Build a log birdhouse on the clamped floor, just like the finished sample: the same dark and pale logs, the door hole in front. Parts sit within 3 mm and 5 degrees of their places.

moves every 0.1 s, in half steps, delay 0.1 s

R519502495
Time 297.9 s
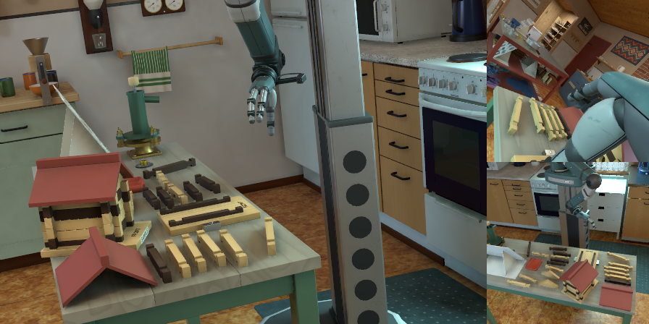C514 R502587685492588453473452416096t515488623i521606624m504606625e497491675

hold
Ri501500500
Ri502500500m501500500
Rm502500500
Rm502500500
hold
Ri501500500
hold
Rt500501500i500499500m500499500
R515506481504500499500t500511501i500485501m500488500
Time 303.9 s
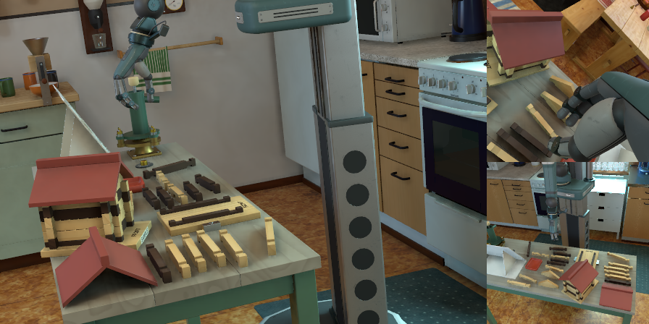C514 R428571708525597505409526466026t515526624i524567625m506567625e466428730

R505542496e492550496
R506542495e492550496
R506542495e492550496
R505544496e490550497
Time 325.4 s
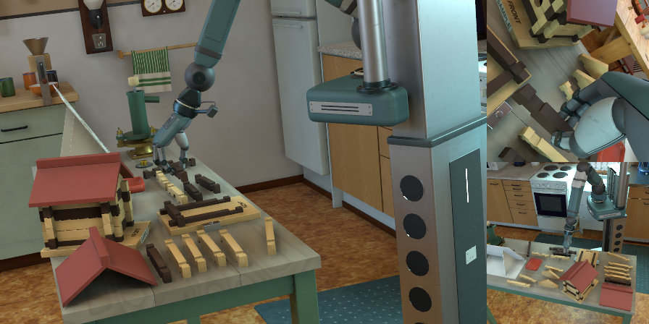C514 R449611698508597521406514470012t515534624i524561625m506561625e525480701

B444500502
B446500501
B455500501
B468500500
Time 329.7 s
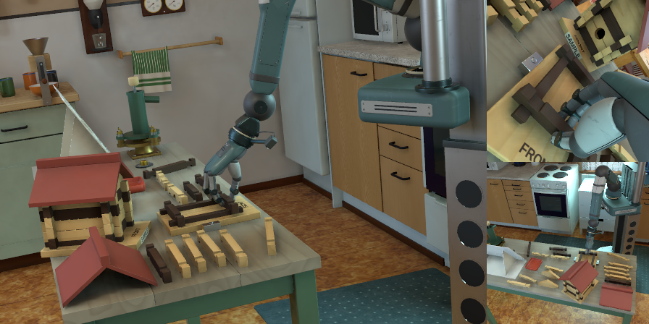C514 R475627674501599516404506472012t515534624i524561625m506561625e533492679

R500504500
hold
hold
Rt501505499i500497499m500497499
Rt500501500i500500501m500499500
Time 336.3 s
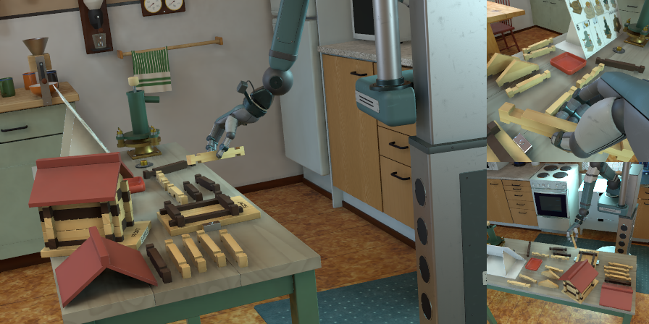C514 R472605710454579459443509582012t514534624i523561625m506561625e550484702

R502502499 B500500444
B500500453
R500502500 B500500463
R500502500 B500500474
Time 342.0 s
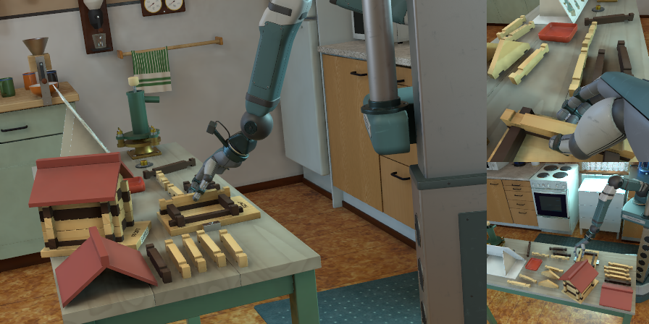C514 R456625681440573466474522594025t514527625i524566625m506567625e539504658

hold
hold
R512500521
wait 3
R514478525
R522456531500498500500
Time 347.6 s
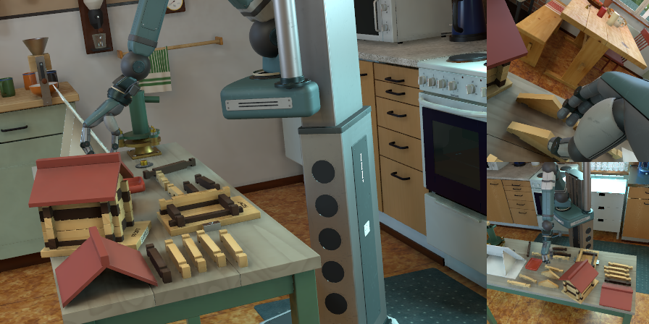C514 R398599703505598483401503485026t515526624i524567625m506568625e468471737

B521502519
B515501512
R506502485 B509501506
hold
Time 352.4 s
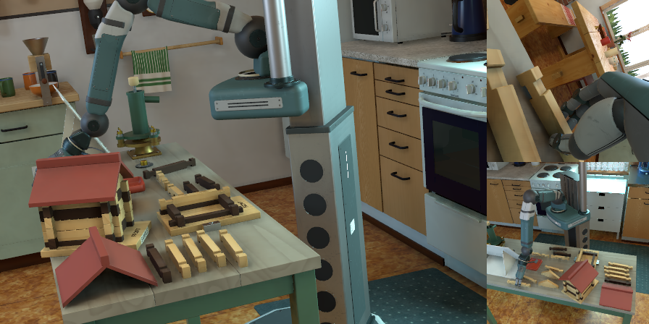C514 R352631741473593525413487453014t515530624i524560625m506558626e429504748

Rt501512497i499498499m500498498
Rm500497498
Ri499496499m500495498
hold
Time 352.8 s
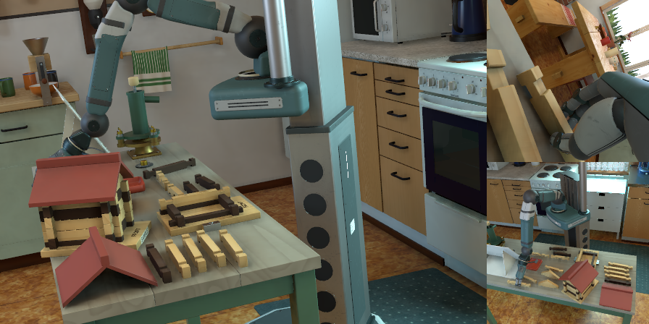C514 R352632741473593525413487453012t516533624i523561625m506559625e429505748

hold
hold
R507470489500500500500
R512438483502498499500
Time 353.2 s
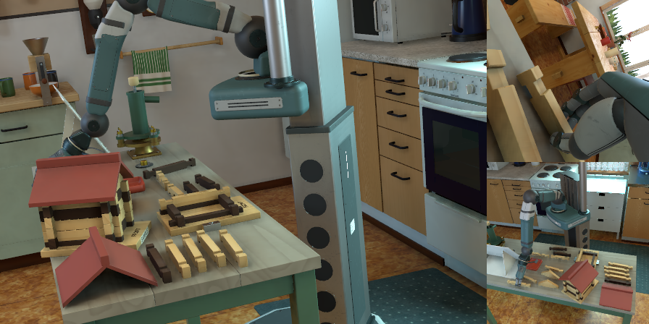C514 R352631741473593525413487453012t516533624i523561625m507559625e430503748

R529414465504492499500
R548410445504486499500
R568416427505482496500
R580428417506478495500
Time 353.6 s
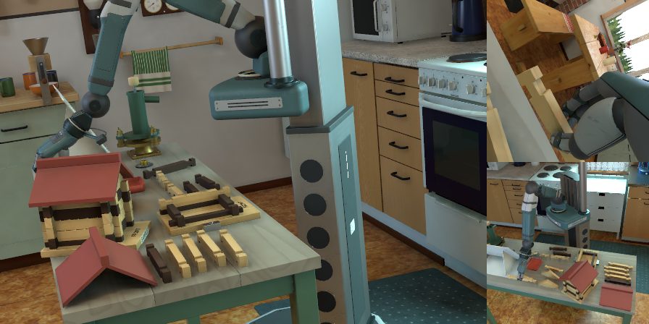C514 R358613734472593524416489447012t516533624i523561625m507559625e442486745

R589442413508476494500
R597452410508474494500
R607460409509472495500
R611466411509470495500
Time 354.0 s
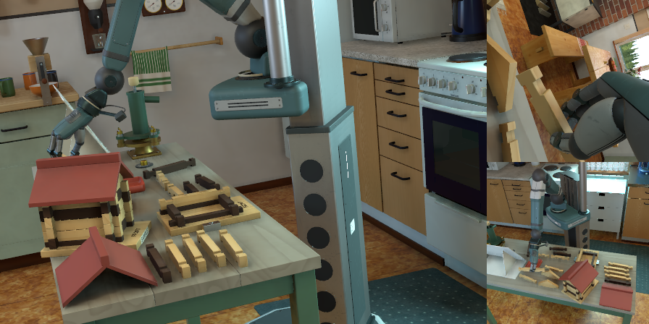C514 R377601718471593524427495432012t516533624i523561625m507559625e456474740

R614470412509468495500
R617472412511466494500
R621476414511464494500
R625478416512464496500
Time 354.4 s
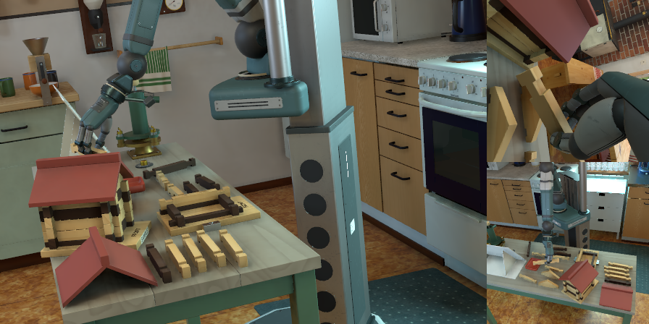C514 R399594703468592523446502416012t516533624i523561625m507559625e471466737

R626478415512460496500
R628478411512458496500
R628482408513456497500
R628486408513454497500
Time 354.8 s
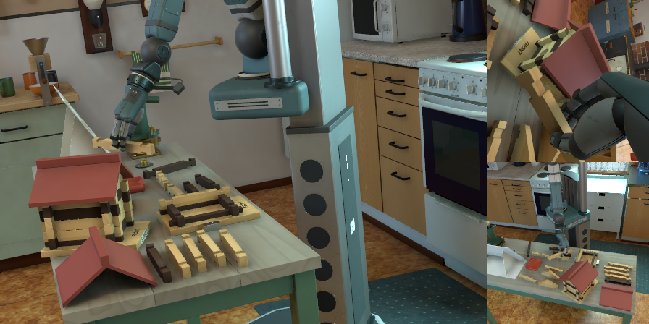C514 R421589689463591520473510404012t516533624i523561625m507559625e484462736

R629492405513452500500
R628502403513452500500
R625518403513452500500
R623534407514454502500
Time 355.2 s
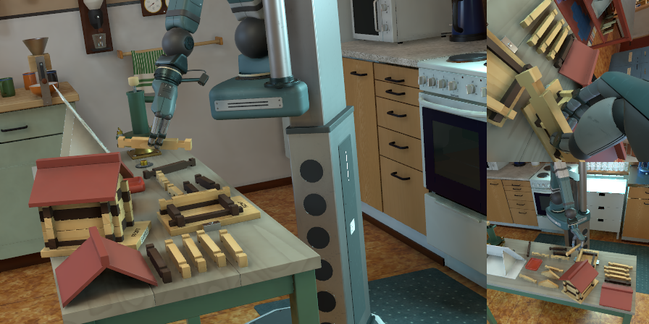C514 R443588673457589515507520402012t516533624i523561625m507559625e490462731

R616560415511458501500
R606582428510464503500
R585598447507476502500
R563602464504484502500
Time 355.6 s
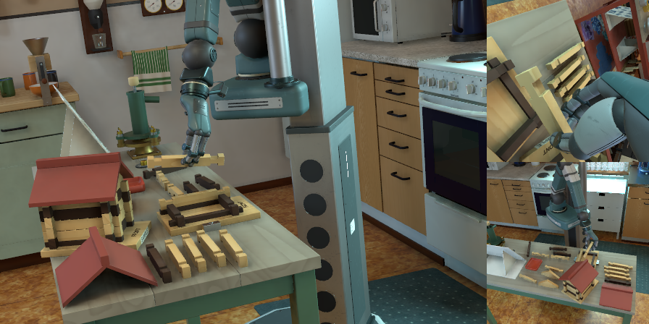C514 R460601659453588509534528410012t516533624i523561625m507559625e489470714

R546588477
R533564487
R527534492
hold
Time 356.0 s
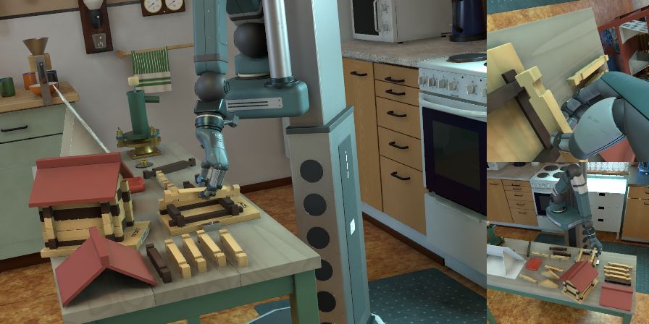C514 R464617656452588508538529412012t516533624i523561625m507559625e487479702

R522504493500500503500
hold
hold
R518504497498500501500
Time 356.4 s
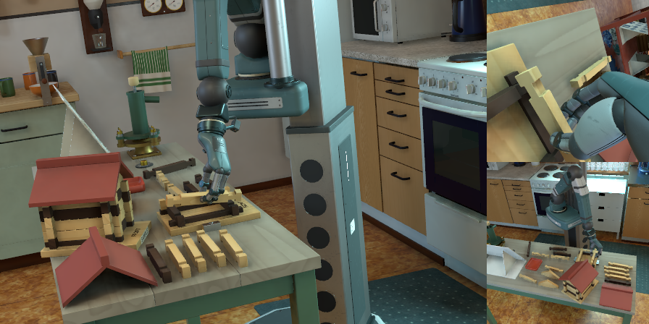C514 R465618656452588507539528412012t516533624i523561625m507559625e487479702

R519506498497500502500
R519512498497500502500
R519518495
R518518494
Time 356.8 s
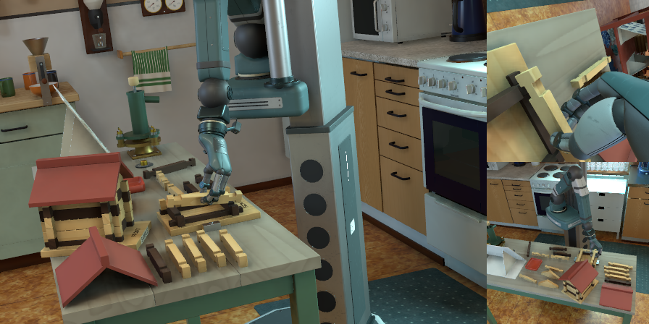C514 R465620656452587506539527412012t516533624i523561625m507559625e487481700

R516514495
R516514495
R516516495
R517516492
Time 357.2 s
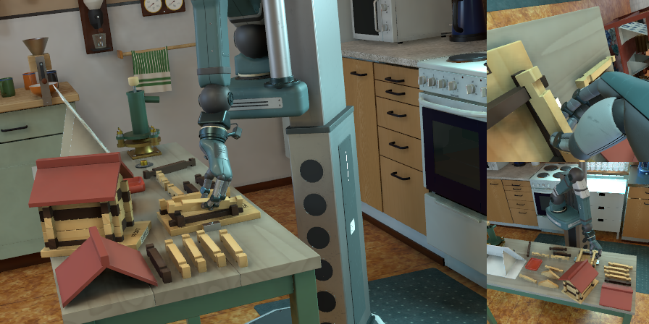C514 R465623656451587506539527412012t516533624i523560625m507559625e486483698

R515514493t500506498i500497499m499496498
Rt500502500i500499500m500499500
Rt500499500i500501500m500501500
Rt500497500i500504500m500504500
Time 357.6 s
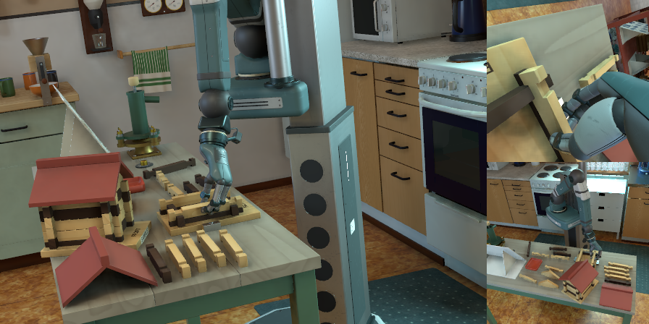C514 R464625656451587506539527412013t516531624i523560625m506559625e485484697

R518502494501500502500t500496500i500506500m500506500
R518502494
Ri500502500
Ri500501500m500503500
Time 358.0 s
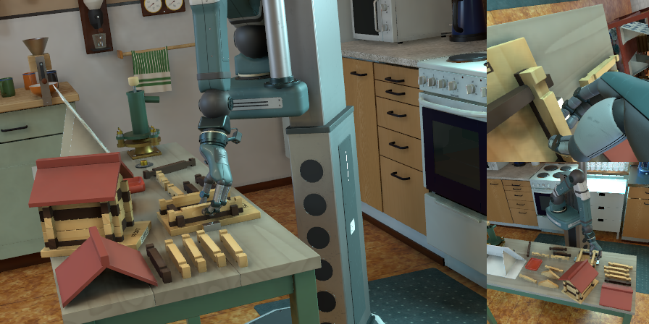C514 R464625656451587506539527412023t516528624i523566625m506565625e485484697

hold
Rt500499500m500502500
hold
hold
R515472496498502501500
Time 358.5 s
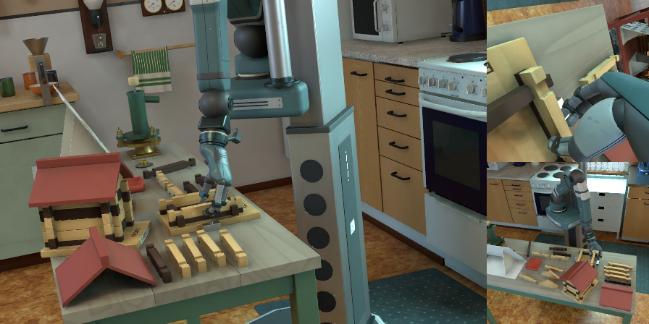C514 R464625656451587506539527412025t515527624i523567625m506567625e485484697

R508446504500506500500
R486436524498520497500
R462442545497536492500
R439460565494550489500
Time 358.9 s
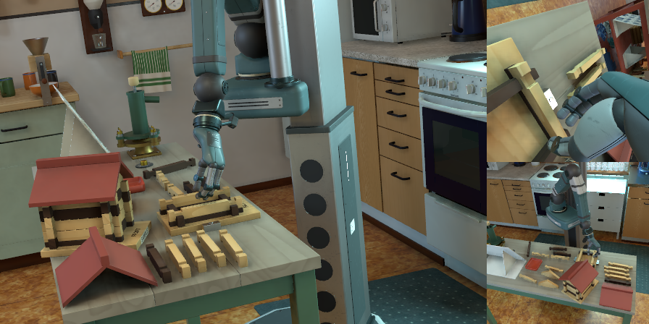C514 R458612662455589510527524407025t515527624i523567625m506567625e485474709

R426478580493560491500
R418490587491566489500
R415496589491568489500
R408498587490570490500
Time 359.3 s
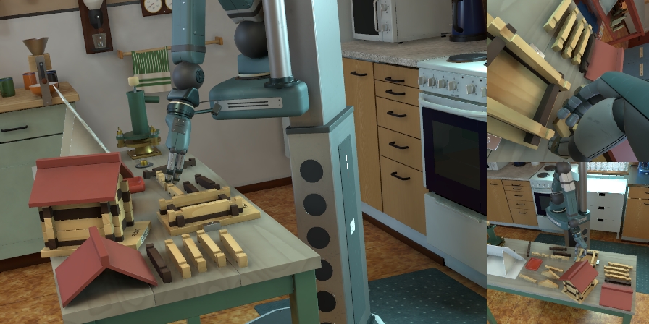C514 R441609681472594521485517403025t515527624i523567625m506567625e477470720

R403498583488570491500
R396500578487568493500
R389500576488566494500
R387500573488564494500
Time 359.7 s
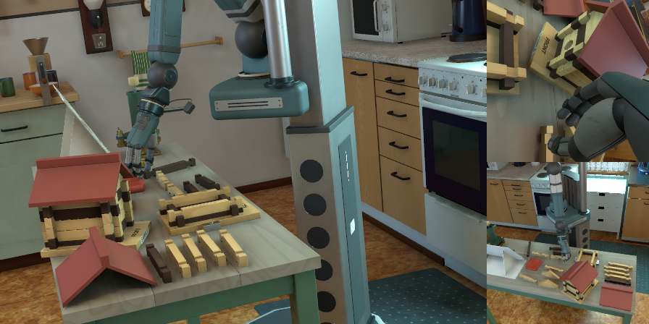C514 R419609699490597521441511420025t515527624i523567625m506567625e466471730

R384500572488560497500
R384500572489556499500
R386502576489552499500
R389506579489550499500
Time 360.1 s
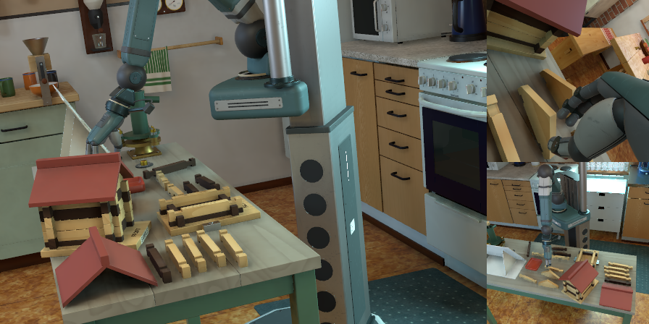C514 R395609714501599513414508450025t515527624i523567625m506567625e456475738

R393514581490546500500
R401528582490542500500
R413540577491538502500
R439550558494528502500
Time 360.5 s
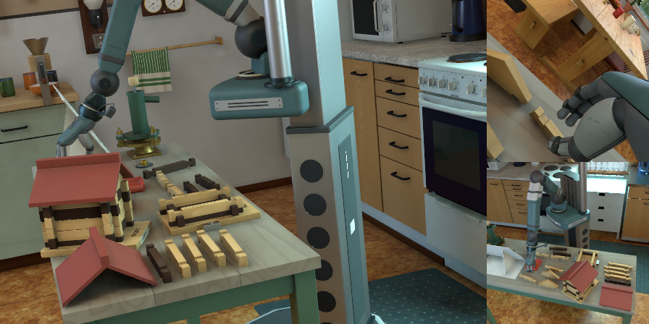C514 R374614731505600504403506478025t515527624i523567625m506567625e445483746

R466552534497516502500
R487536513
R498514501501502502500
hold
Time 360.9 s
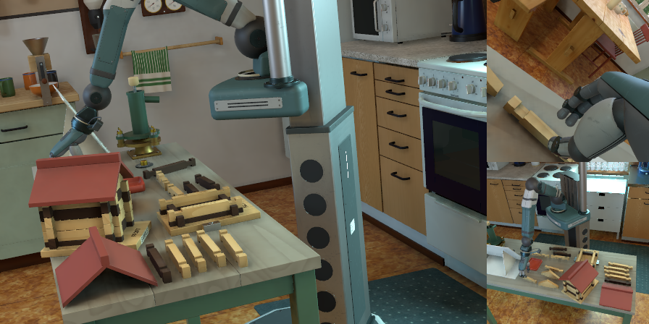C514 R369621736505600502401505485025t515527624i523567625m506567625e439489748

hold
R500524490
R499546486t500504500i500496500m500495500
R500554487
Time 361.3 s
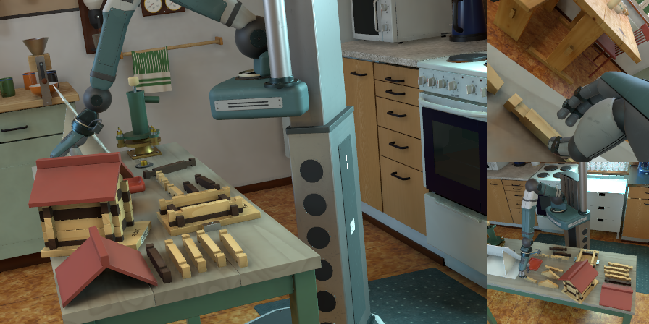C514 R368625736505600502401505485024t515527624i523566625m506566625e437492748

R503546490t500504500i500496500m500495500
R504526492t500504500i500496500m500495500
Ri500496500m500495500
Rt499504500i500495500m500495500
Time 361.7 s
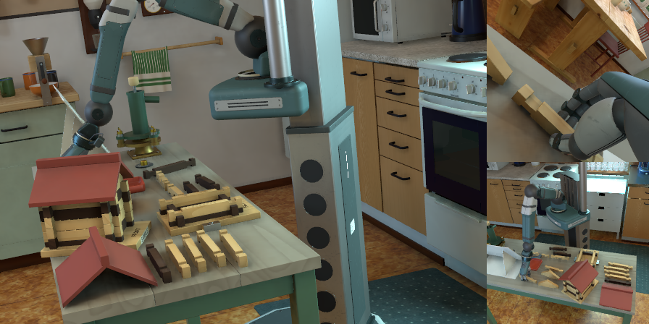C514 R368631736505600502401505485014t516532624i524561625m506560626e434497747

Rt500502499i500500499m500499499
Rt500506498i500499499m500498498
Rt501511497i499497499m500497498
R504496492t501510497i499496499
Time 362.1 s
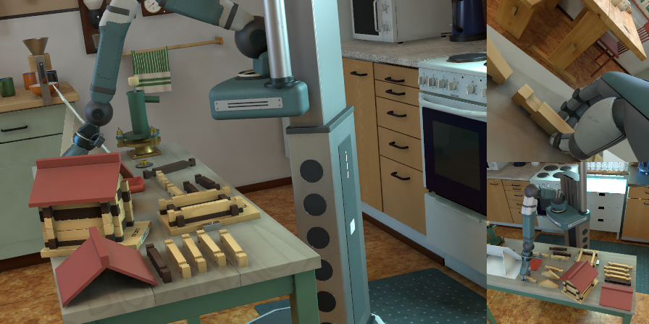C514 R368631736505600502401505485013t516533624i524561625m507560625e434497747

R504472489i499495498m499495498
R509446483500498500500m499494498
R526424462500494500500
R542416440502488499500i500495499
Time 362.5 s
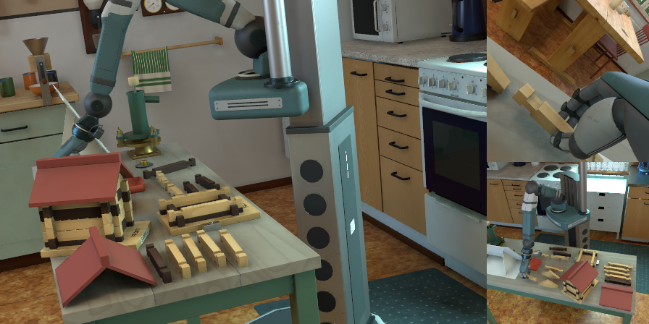C514 R370621733505600502402505483012t516533624i523560625m506559625e439489746

R557424420503482500500
R570438408503478500500
R581450402502476499500
R587458400502476499500
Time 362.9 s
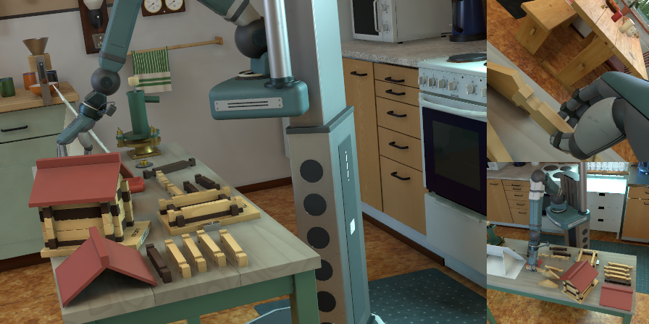C514 R383607717504600503406505468012t516533624i524560625m506559625e453477741

R595466404502474499500
R603472405502472499500
R608474408502472499500
R612476413502472499500
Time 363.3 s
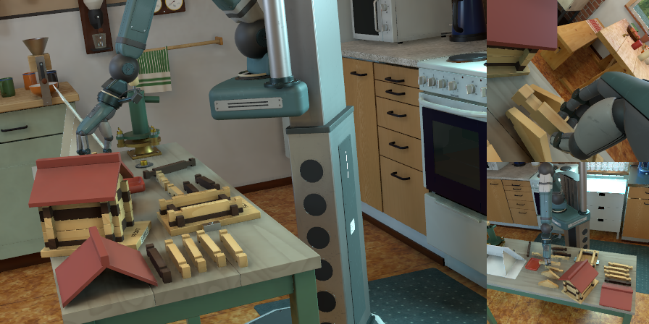C514 R402600701503600505414506449012t516533624i524560625m506559625e465469736

R612486423502474499500
R607500435502476499500
R582522449500482500500
R557536463500488500500
